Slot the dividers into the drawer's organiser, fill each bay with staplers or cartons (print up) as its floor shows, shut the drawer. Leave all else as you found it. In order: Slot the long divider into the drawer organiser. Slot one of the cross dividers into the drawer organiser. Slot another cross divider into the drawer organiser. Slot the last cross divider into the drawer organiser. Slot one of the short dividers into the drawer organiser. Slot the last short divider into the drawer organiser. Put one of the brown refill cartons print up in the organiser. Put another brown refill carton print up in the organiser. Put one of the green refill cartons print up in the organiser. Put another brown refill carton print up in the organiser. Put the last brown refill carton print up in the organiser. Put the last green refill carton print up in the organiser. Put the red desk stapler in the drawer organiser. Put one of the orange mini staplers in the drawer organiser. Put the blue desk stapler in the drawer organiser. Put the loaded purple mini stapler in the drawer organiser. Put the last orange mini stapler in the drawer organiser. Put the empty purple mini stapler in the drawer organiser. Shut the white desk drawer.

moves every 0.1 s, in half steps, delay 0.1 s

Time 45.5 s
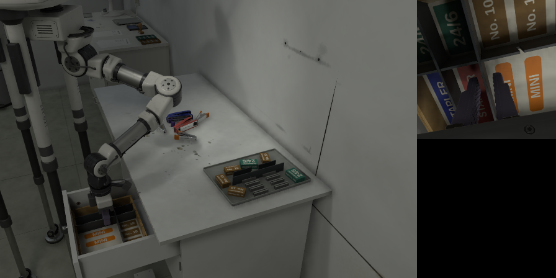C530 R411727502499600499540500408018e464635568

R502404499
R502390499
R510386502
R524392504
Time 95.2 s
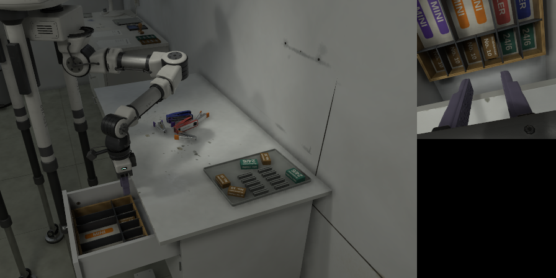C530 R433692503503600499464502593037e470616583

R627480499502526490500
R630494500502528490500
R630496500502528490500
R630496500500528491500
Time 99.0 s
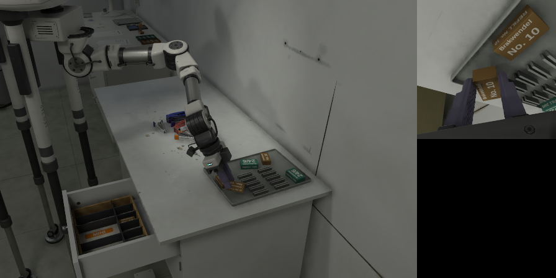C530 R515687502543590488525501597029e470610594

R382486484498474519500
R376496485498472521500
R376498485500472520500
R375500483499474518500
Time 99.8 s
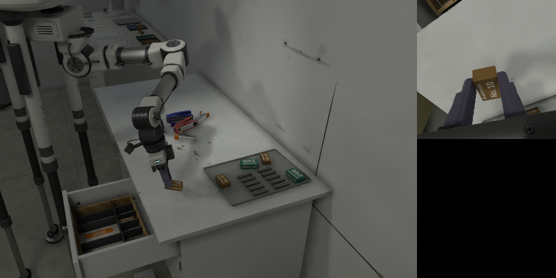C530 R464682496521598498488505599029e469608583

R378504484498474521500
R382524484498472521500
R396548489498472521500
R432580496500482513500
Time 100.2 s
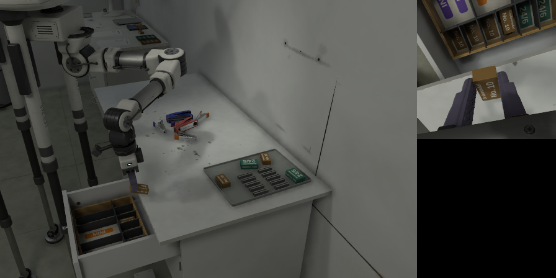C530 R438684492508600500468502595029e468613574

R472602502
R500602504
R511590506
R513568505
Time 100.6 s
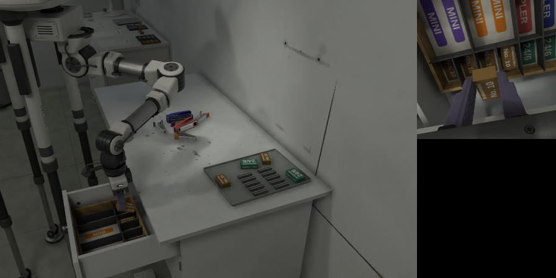C530 R429704492502600501460500592029e466625571

R511548504
R506524504
R503508501
R500500500
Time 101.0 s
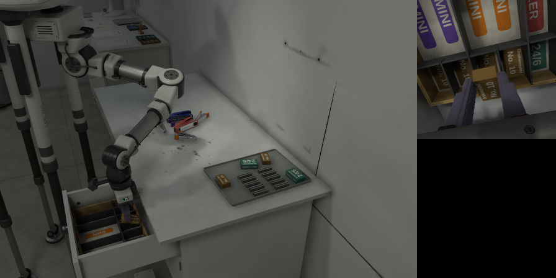C530 R431715493502600500460500592029e466630571

hold
hold
hold
R498518501
R497536499498500501500
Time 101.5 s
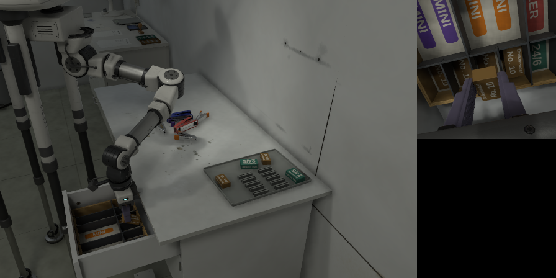C530 R431715493502600500460500592029e466630571

R497544499
R500538500500500500508
R500524500
hold
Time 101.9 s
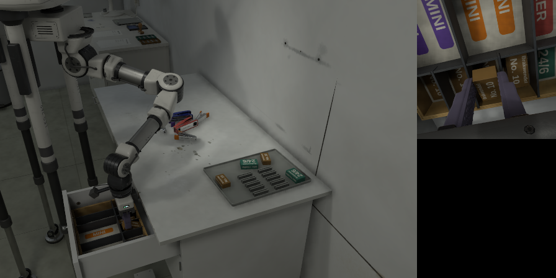C530 R431723493501600500460501592029e465635570

hold
hold
hold
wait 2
R500480500
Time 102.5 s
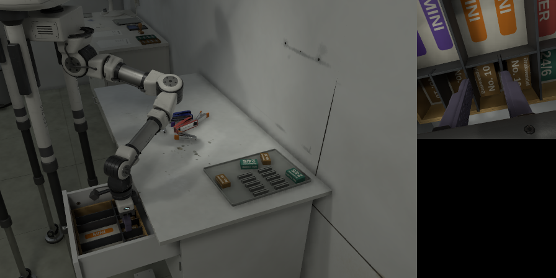C530 R431724493501600500460501592037e465635570

R500456500
R502432499
R502414499
R508396503
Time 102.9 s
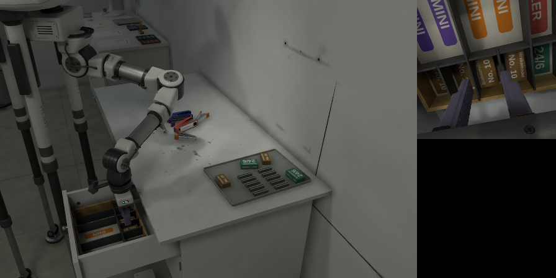C530 R431716493502600500460501592037e466630571

R518390509
R545400521501502497500
R570420532501506497503
R593450543503510497500e511468572
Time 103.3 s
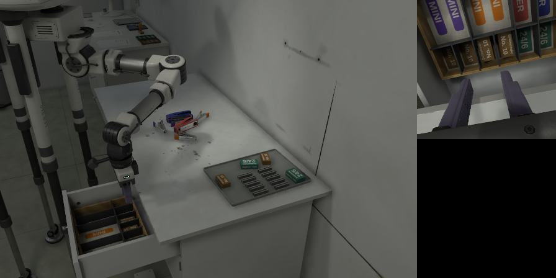C530 R436693495503600500461501592037e468617577

R605476551502512495504e508486575
R610490553502512495500
R609494551502510495500
R610498553502510495500
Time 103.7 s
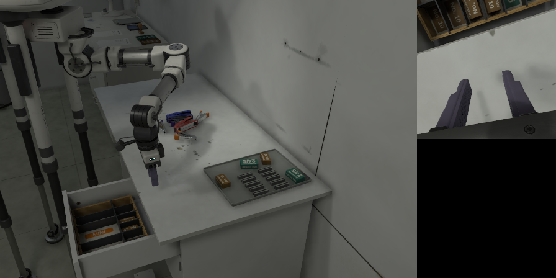C530 R457686505506600500469502595041e470612593

R610498553501512493503
R610498553503512492500
R610496553504510494500
R610496553502510495500
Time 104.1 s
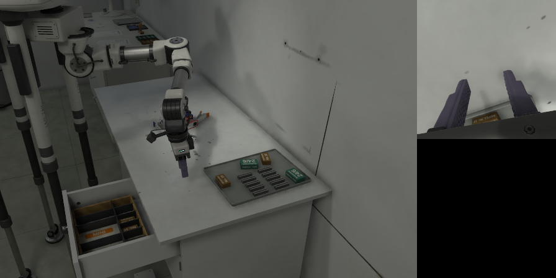C530 R481685517510599501477501597044e470610605

R610496553502510495503
R610496553501510493500
R609496551501512493500
R609496551502512495500
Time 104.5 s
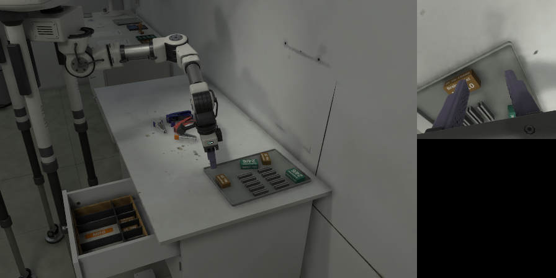C530 R505684528514599501484501599047e469610612

R605498551502510495503
R591498544502508495500
R571498534502508495500
R539498517
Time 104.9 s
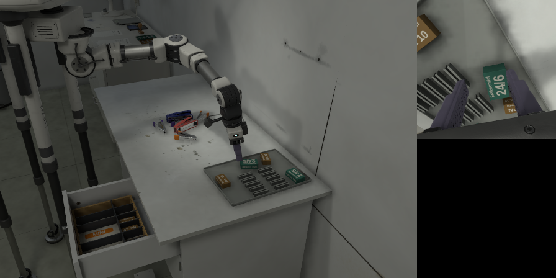C530 R527684539518598501492500600050e468611613

R514498507
hold
R500500500
R497504499499500498500
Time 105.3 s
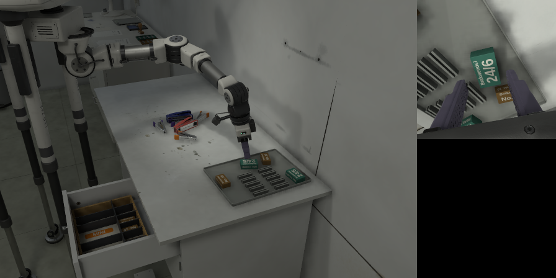C530 R532683541519598501494500600050e469611612

R495516498500500487500
R493528499502500475500
R492532497501500473500
R492532497500500480500
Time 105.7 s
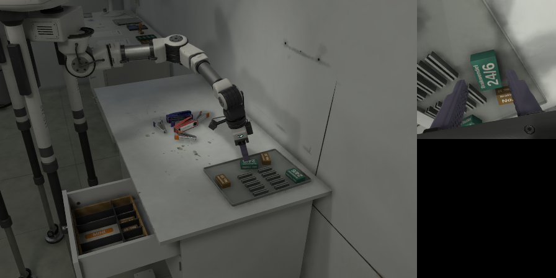C530 R532687541528596502494500600050e468611615

R495530498499500489500
R497526499500500496500
R500516500
hold
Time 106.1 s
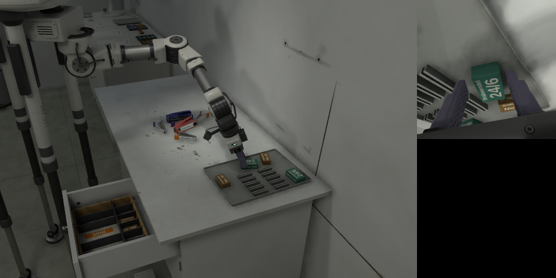C530 R530693541538593502494500600050e468613616

R500500500
R500500500500500500482
hold
hold
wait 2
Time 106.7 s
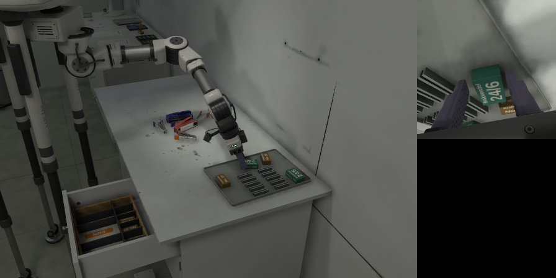C530 R531694541538593502494500600041e468613616

hold
hold
hold
R498478501
R491458500
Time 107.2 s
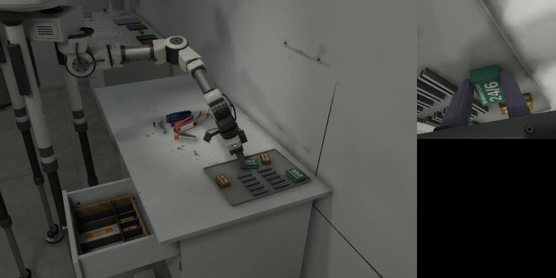C530 R530693541538593502494500600035e468613616

R462448493499498503500
R426452488499494507500
R398468483498492510500
R383486479496490511500
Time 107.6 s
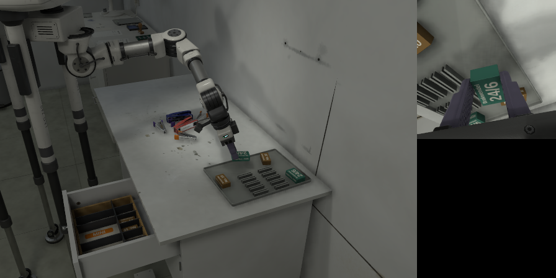C530 R520683539535594502491501600035e467607619

R375496478497488512500
R376498480499488512500
R375500478499490512500
R375500478497490512500e503504492
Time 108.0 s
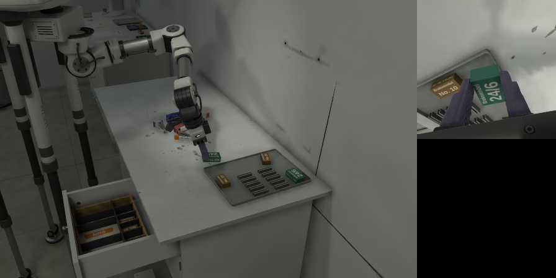C530 R493682535527596503483502599035e466604620

R374500479497490512500e505510487
R374500479497490512500
R375500476497490512500
R375498476497490512500
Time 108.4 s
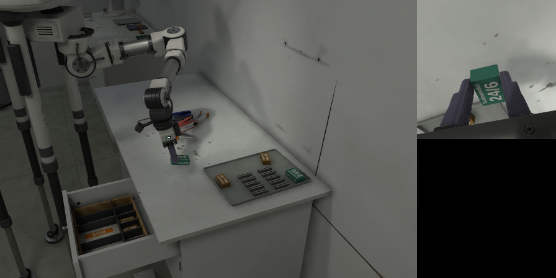C530 R466682530519598502476502597035e467604617

R375498476497490512500
R375500478496490511500
R376500480498488510500
R378502479499488512500
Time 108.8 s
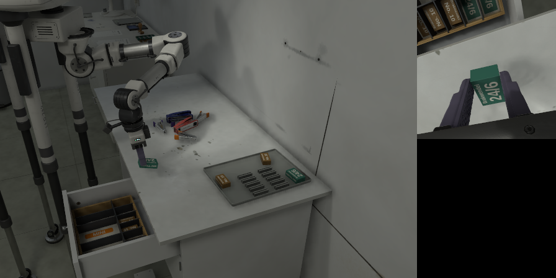C530 R439682525511599501468503595035e469606607

R383522479498490514500e505540429
R396548484495490513500e501556436
R432580492497492508500
R471604498
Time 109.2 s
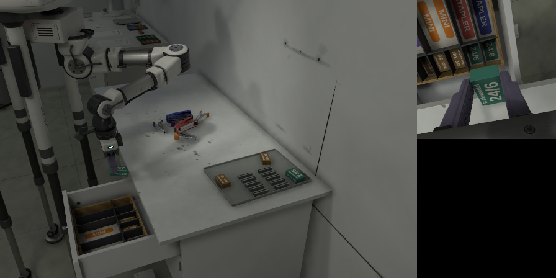C530 R416689521503600499461502592035e470614592

R498608505
R512592508
R514570507
R511550504
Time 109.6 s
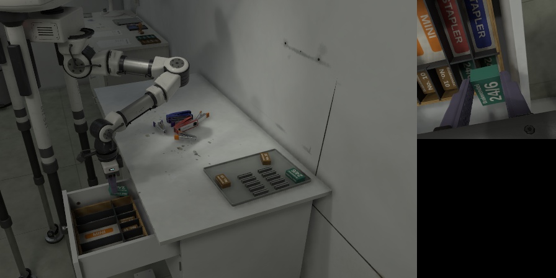C530 R415710522502600500460501591035e470625589

R507526501
hold
hold
hold
hold
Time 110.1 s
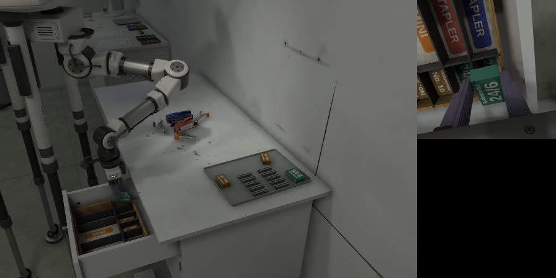C530 R417715523502600499460501592035e469629589

R498518501500502500500
R498538501501504502500
R498544501
R500538500502500499510
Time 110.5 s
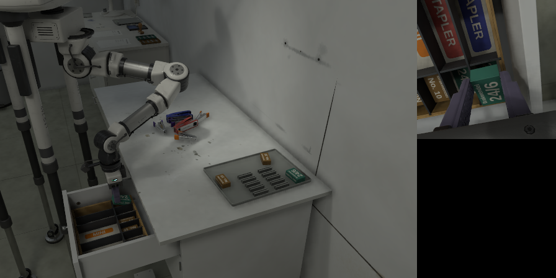C530 R416720523501600500461501592035e469631589

R500524500499500498508
R500508500500500500500
hold
hold
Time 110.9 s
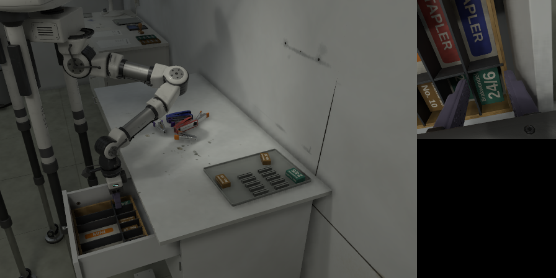C530 R416724523501600500461500592045e468634588

hold
hold
hold
R500480500
R500456500
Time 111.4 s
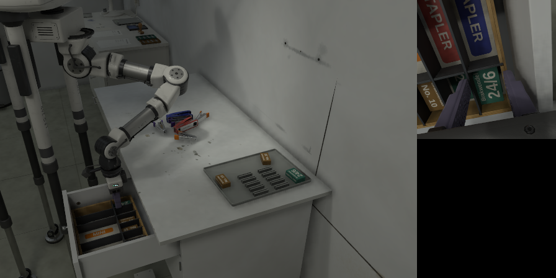C530 R416724523501600500461500592043e468634588

R500432500
R502414499
R508396498
R519388498500496500500
